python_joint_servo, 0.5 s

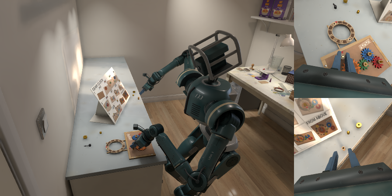R joints 51 119 -76 130 -130 46 76, 313 -542 76, 47 -36 -80, -61 -79 0, 32. L joints 38 29 -49 119 -145 78 25, 476 42 47, 52 -40 -75, -61 -80 0, 14. Torso joints 319. Base. Camera 595 893 836, -19 -85 -49, -98 21 2
right.servo_j([0.888, 2.071, -1.322, 2.271, -2.271, 0.795, 1.325])
right.gripper.move(0.032)
left.servo_j([0.671, 0.510, -0.855, 2.072, -2.526, 1.362, 0.433])
left.gripper.move(0.014)
torso.move(0.319)
base.move(0.000, 0.000, 0.000)

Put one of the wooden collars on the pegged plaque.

left.servo_j([0.649, 0.514, -0.866, 2.059, -2.546, 1.332, 0.428])
left.gripper.move(0.000)
